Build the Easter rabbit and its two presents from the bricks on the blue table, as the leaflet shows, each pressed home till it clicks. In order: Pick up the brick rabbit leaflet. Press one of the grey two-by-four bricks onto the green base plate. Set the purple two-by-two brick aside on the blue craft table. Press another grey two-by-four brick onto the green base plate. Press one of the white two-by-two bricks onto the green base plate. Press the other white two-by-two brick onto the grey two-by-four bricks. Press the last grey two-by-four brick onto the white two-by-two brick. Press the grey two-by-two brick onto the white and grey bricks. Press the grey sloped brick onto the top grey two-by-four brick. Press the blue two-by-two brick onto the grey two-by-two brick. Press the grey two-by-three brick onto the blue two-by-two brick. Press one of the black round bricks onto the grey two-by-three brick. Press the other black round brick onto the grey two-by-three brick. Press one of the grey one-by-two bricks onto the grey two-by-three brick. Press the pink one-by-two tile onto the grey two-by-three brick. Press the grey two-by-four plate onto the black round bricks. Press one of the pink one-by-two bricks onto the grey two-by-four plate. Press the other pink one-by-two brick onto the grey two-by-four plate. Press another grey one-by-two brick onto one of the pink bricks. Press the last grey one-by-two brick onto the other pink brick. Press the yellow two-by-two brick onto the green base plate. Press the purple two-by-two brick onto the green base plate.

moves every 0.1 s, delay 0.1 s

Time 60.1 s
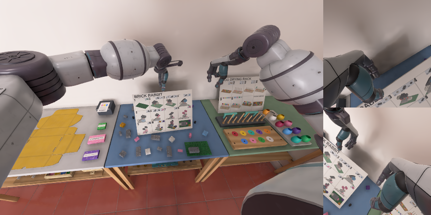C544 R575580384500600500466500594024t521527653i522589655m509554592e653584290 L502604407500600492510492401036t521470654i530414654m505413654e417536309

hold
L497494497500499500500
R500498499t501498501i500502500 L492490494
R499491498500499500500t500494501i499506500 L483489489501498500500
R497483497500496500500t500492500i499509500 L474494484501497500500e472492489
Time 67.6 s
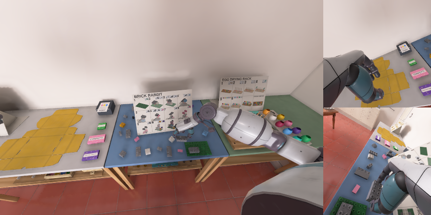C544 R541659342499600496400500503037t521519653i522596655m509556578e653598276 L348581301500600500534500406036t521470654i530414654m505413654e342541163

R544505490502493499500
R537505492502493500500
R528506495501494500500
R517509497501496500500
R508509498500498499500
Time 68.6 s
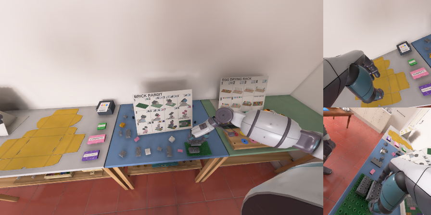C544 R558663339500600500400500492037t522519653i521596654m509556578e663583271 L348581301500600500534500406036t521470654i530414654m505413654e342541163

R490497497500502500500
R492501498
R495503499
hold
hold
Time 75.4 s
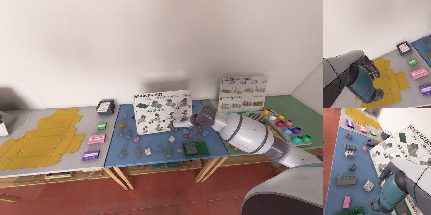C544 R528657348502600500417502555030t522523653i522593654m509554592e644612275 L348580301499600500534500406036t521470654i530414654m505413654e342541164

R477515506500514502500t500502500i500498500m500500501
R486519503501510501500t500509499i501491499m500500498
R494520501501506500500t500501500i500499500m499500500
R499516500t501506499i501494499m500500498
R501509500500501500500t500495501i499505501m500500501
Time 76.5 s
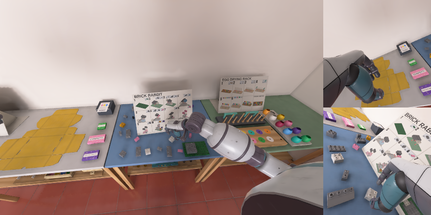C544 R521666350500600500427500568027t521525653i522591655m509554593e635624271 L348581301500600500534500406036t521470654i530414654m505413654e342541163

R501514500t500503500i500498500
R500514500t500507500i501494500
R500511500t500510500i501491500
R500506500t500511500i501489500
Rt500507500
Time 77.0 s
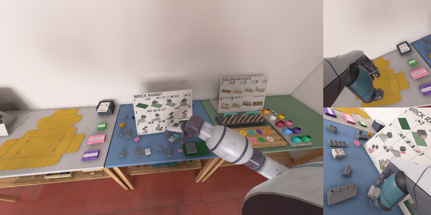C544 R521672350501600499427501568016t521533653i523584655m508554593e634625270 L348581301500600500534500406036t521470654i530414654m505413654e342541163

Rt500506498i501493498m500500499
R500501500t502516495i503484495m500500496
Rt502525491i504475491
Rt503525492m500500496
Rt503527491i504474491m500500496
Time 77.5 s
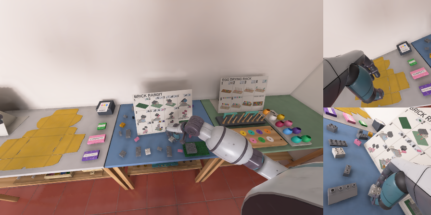C544 R521672350501600500427501568012t521535653i523581655m509554589e634625269 L348581301500600500534500406036t521470654i530414654m505413654e342541163

Rt503526492m500500496
Rm500500496
R500495499
R501487499m500500496
R502478499501501500500
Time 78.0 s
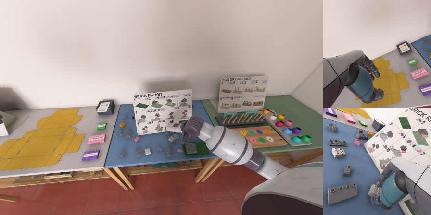C544 R521671349501600500427501568012t521535653i523581655m509554583e635625270 L348581301500600500534500406036t521470654i530414654m505413654e342541163

R505472500500503500500m500500497
R512469501500505500500m500501498e508492502
R522468504500506500500
R533474506500508500500
R544479509500509500500
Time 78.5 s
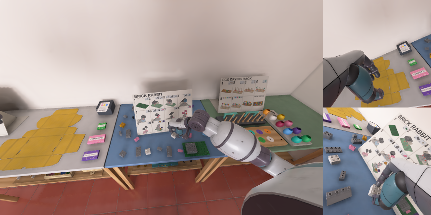C544 R528656350501600500432500573012t521535653i523581655m509555579e641618270 L348580301500600500534500406036t521470654i530414654m505413654e342540163

R550487509499510500500
R553490510499510500500
R553493511499511500500e526474478
R553494511500511499500
R552495510500511499500
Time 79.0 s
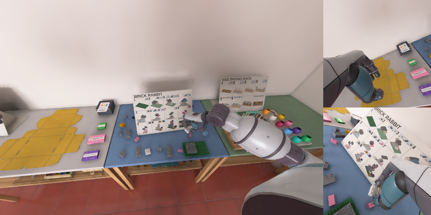C544 R553650356500600500446500584012t521535653i523581655m509555579e656604260 L348580301500600500534500406036t521470654i530414654m505413654e342541163

R552494511500511499500
R550497510500511500500
R547499510500510500500
R541503508500509499500
R533508507500508499500
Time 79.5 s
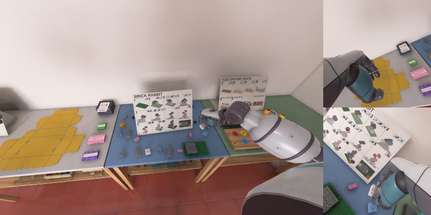C544 R577648361500600500462500592012t521535653i523581655m509555579e662598249 L348580301500600500534500406036t521470654i530414654m505413654e342541163

R523513505500507499500
R513515503500505499500
R506512501500503499500
hold
hold
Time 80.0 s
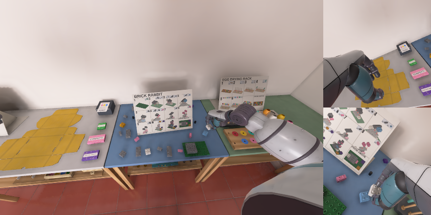C544 R586654363500600499470501595012t521535653i523581655m509555579e661601245 L348580301500600500534500406036t521470654i530414654m505413654e342541163

hold
hold
B500501500
B499505500
B497510500
B495516500
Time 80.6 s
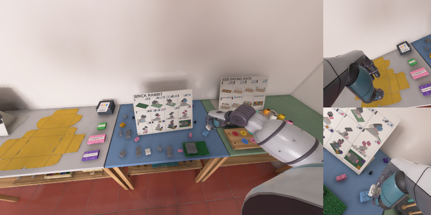C544 R586654362500600499470501595012t521535653i523581655m509555579e659601244 L348580301499600500534500406036t521470654i530414654m505413654e341540162

B493521500
B492526500
B491529500
B490533500
B489536499
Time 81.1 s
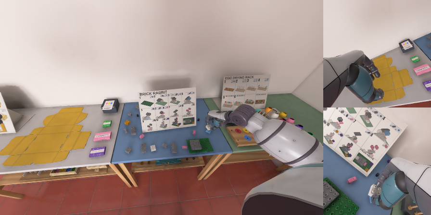C544 R586654362501600499470501595012t521535653i523581655m509555579e659601244 L348580301500600500534500406036t521470654i530414654m505413654e340541162

Rt504526491m500501499 B488538499
B488539499
B488540500
B488540500
B488539500
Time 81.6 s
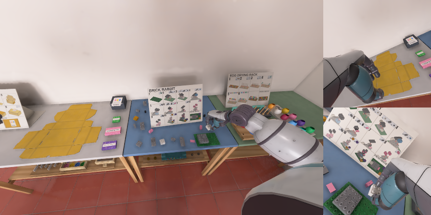C544 R586654363501600499470501595013t522536653i523581655m509556579e659601244 L348580301500600500534500406036t521470654i530414654m505413654e340541162

B488537500
B489534500
B491531500
B492527500
B493522500
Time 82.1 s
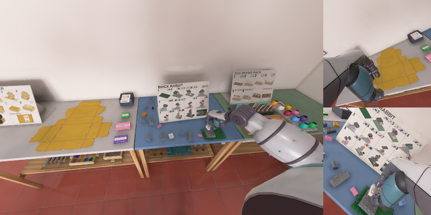C544 R586653363501600500470501595013t522536653i523581655m509556579e660601244 L348580301500600500534500406036t521470654i530414654m505413654e341541163

B494517500
B496512500
B498507500
R501501501
hold
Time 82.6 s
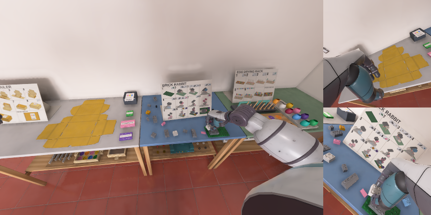C544 R586653363501600500470501595013t522536653i523581655m509556579e661601245 L348580301500600500534500406036t521470654i530414654m505413654e342541164

hold
hold
hold
hold
hold
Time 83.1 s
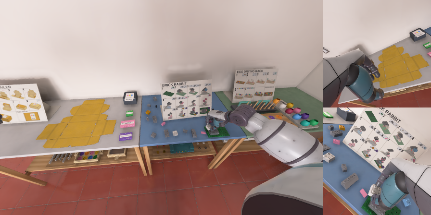C544 R586654363501600499470501595013t522536653i523581655m509556579e661601245 L348580301500600500534500406036t521470654i530414654m505413654e342541163

hold
hold
R501493500500501500500
R504486501500502500500
R514485503500504500500
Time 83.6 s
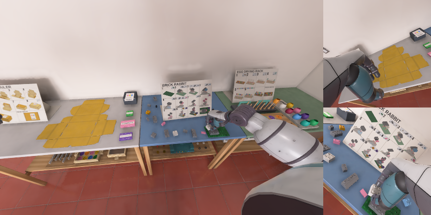C544 R586652363501600500471501596013t522536653i523581655m509556579e661600245 L348580301500600500534500406036t521470654i530414654m505413654e342540163

R526493505500506500500
R537502508500508500500
R544508510500509500500
R546512510500510500500
R542515509500509500500
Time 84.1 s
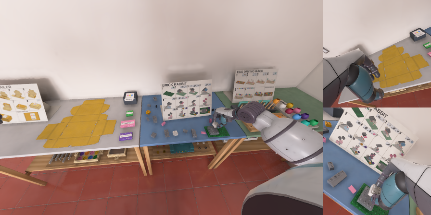C544 R602651366500600499483501598013t522536653i523581655m509556579e661601239 L348580301500600500534500406036t521470654i530414654m505413654e342541163

R531520507500507499500
R519524504500505499500
R508524502
R503519501
R500510501501501499500
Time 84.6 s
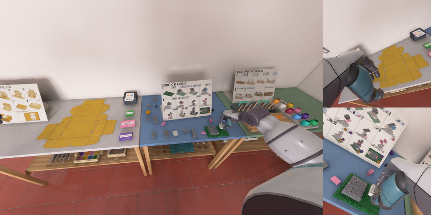C544 R614661369500600499492501600013t522536653i523581655m509556579e659605237 L348580301500600500534500406036t521470654i530414654m505413654e342541163

hold
hold
R500500499500500500500
hold
R498502500
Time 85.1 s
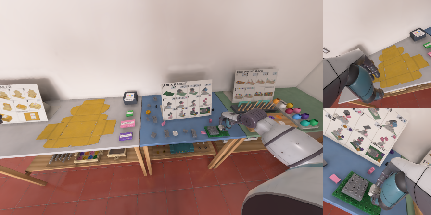C544 R614663369501600499493501600013t522536653i523581655m509556579e658606237 L348580301500600500534500406036t521470654i530414654m505413654e342541163

R495505500
R494509500
R496512499
R499511499
R500508500
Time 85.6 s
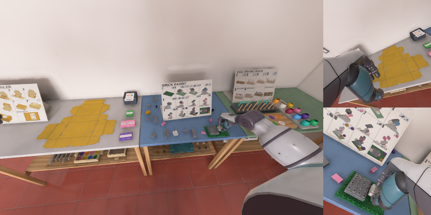C544 R612667368501600499493501600013t522536653i523581655m509556579e657608237 L348580301500600500534500406036t521470654i530414654m505413654e342541163

R499504500
R497503498
R497502499
R498502501
hold
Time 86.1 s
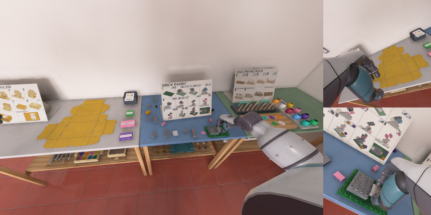C544 R611669368501600500493501600013t522536653i523581655m509556579e656609237 L348580301500600500534500406036t521470654i530414654m505413654e342541163

R500502500
R500502500
R499502501
R499503502
R500503500
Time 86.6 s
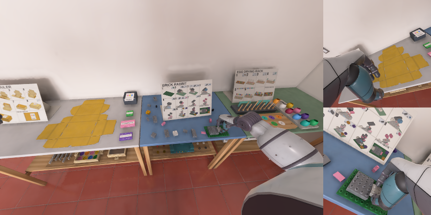C544 R611669369501600500493501600013t522536653i523581655m509556579e656609237 L348580301500600500534500406036t521470654i530414654m505413654e342541164

R501505499
R501508499
R500509499
R500509500
R500509500
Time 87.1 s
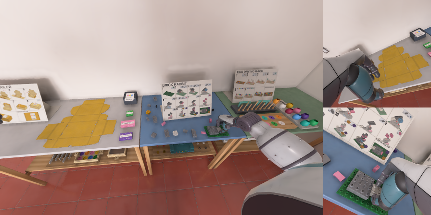C544 R611670369501600500493500600013t522536652i523581654m509556579e656610237 L348580301500600500534500406036t521470654i530414654m505413654e342541164

hold
hold
R501504500t502520494i503480494
R501501500t501507499i501493499
R500501500t500499500i500501500
R500501500
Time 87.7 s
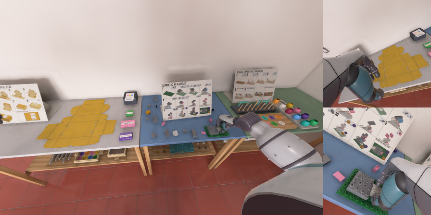C544 R611670369501600500493500600014t521534653i523581655m509556579e656609237 L348580301500600500534500406036t521470654i530414654m505413654e342541163

hold
Rt500500499i500501500
Rt500498500i499502500
Rt500494500i499505500m500499504
Ri499505500m500498509
Rm500498509
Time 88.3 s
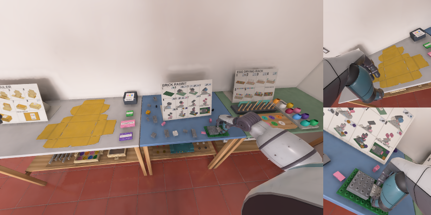C544 R611670369501600499493501600021t521530653i522586655m509555581e656610237 L348580301500600500534500406036t521470654i530414654m505413654e342541163

R500496500t500499501i500501500m500499508
R500488500m500500506
R499479500m500500503
R496472500500499500500m500501502
R486472499500498500500t500498500i499502500e507488508
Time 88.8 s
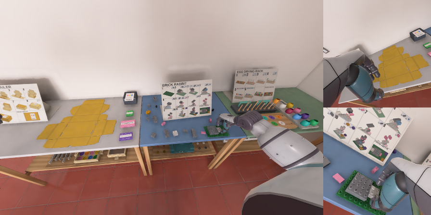C544 R611665369501600500493500600024t521527653i522589655m509554592e658607237 L348580301500600500534500406036t521470654i530414654m505413654e342541163

R470476498500497500500
R457486496499497500500i500502500
R448493496499497500500
R445499496500496500500
R444501496500496500500
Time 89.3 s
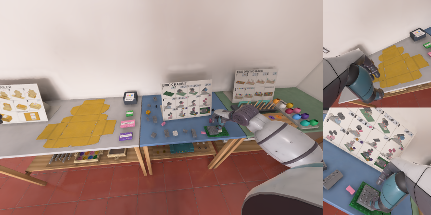C544 R592656367501600499488501599027t521526653i522591655m509555592e656608246 L348580301500600500534500406036t521470654i530414654m505413654e342541163

R444502496500496500500
R444501497500496501500
R444501496500496501500
R444499496500497501500
R443499496500497500500
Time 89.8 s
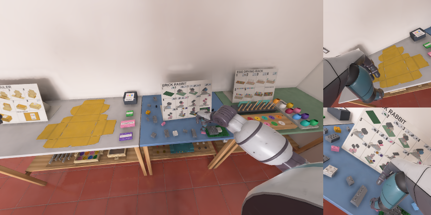C544 R564657365501600499482501598027t521525653i522591655m509555592e646618257 L348580301499600500534500406036t521470654i530414654m505413654e342541163

R444498497500496500500
R446500496500496500500
R450503496500497501500
R458509497500497501500
R469515498500497501500
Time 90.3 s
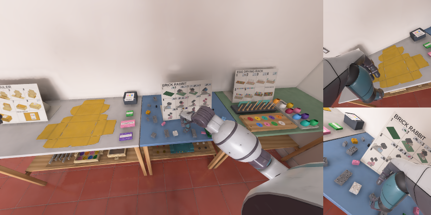C544 R538658363501600499476501597027t521525653i522591655m509555592e629630268 L348580301499600500534500406036t521470654i530414654m505413654e342541163

R481519498
R491520499500499500500
R497515500e500501497
R500507500e503498499
Re503498499
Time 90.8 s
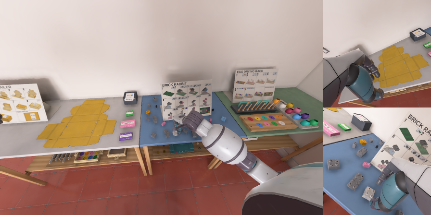C544 R530666362501600499474501596027t521525653i522591655m509555592e626633268 L348580301500600500534500406036t521470654i530414654m505413654e342541163

hold
hold
R500503500
R499507501500499501500
R499511501
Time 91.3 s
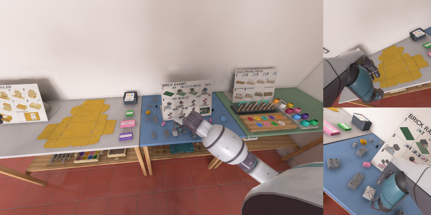C544 R531667362501600499474501596027t521525653i522591655m509555592e626633267 L348580301500600500534500406036t521470654i530414654m505413654e342541163

R499512500t500503500i500498500
R500511500t500507500i500495500
R500509500t501510500i501491500
Rt500511500i501490500
Rt500506500i501489500
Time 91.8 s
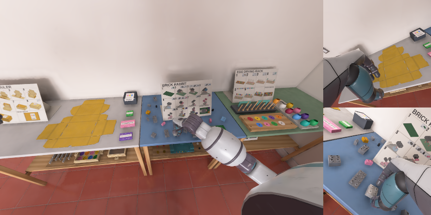C544 R530672363500600499473501596016t522533654i523584655m509555592e625634265 L348580301500600500534500406036t521470654i530414654m505413654e342541163

Rt500501499i500497499
R500501500t501509497i502490497m500500498
Rt502518495i503484495m500499496
Rt502521494i503482495
Rt502521494i502481494m500500496
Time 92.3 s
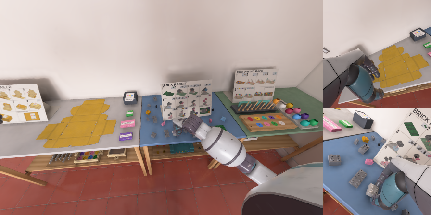C544 R530672363500600499473501596013t521535653i524581655m509554590e625634265 L348580301500600500534500406036t521470654i530414654m505413654e342541163

Rm500500496
Rm500500496
R500496500m500500496
R501488500
R504478500500501500500m500500496
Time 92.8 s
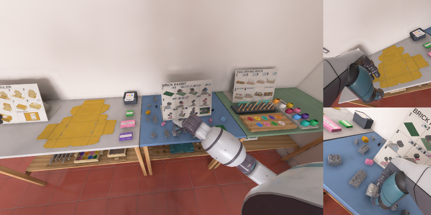C544 R530671362500600499473501596012t521535653i523581655m509554584e626634266 L348580301500600500534500406036t521470654i530414654m505413654e342541163

R508471501
R519470501500502500500m500501497
R533474503499503499500
R547481503499504499500
R554488504500504500500
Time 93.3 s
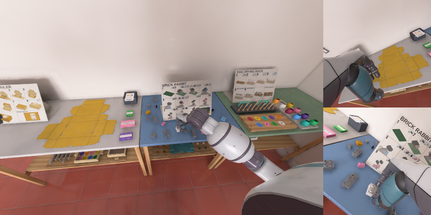C544 R540658363501600499476501597013t521535653i523581655m509555579e635627266 L348581301500600500534500406036t521470654i530414654m505413654e342541163

R557493504500504500500
R558495504500504500500
R558496504500505500500
R558496504500505499500
R556497504499505499500
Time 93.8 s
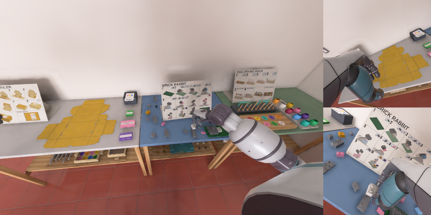C544 R568654366500600500484500599013t521535653i523581655m509555579e651613254 L348580301500600500534500406036t521470654i530414654m505413654e342541163

R553499504500504499500
R545505503500503500500
R536512502500503499500
R523516502500503499500
R511519501
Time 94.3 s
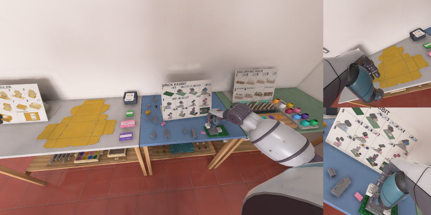C544 R591656367500600499490501599013t521535653i523581655m509555579e656608245 L348580301500600500534500406036t521470654i530414654m505413654e342541163

R503515501
R500508500
hold
hold
hold
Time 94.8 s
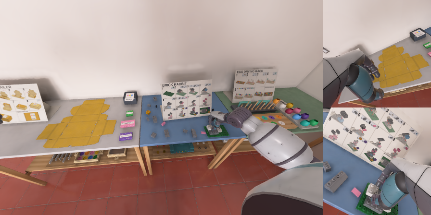C544 R593661368501600499491501600013t521535653i523581655m509555579e656609244 L348580301500600500534500406036t521470654i530414654m505413654e342541163

R500503499500503500500
R500506498501506500500
R500507498
R500505499
R500504501
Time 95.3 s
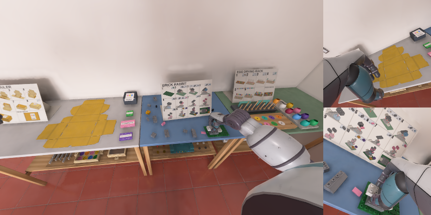C544 R593663367501600500496500600013t521535653i523581655m509555579e654612242 L348580301500600500534500406036t521470654i530414654m505413654e342541163

hold
R500502500
R500501499
R500501499
R501501501t503520494m500501499
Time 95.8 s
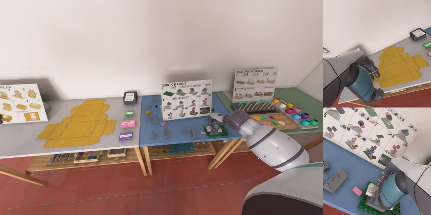C544 R593664367501600500496500600013t521535653i523581655m509555579e653613242 L348580301500600500534500406036t521470654i530414654m505413654e342541163

R500501501
R499501501
R500501500
R501502500
R501503500
